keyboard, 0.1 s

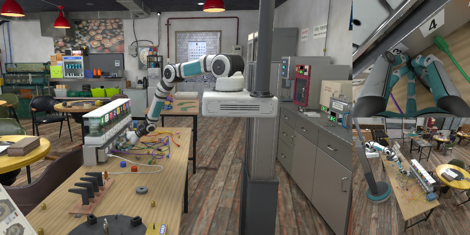R -367 553 1688, -79 61 7, 60 80 -6, 16, tips 0 -24 147, 13 -4 143, 7 9 143, -7 10 142, -13 -3 143. Base. Camera 1418, 0 21 98, 100 1 0

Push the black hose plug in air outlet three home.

> r1 w1 x14
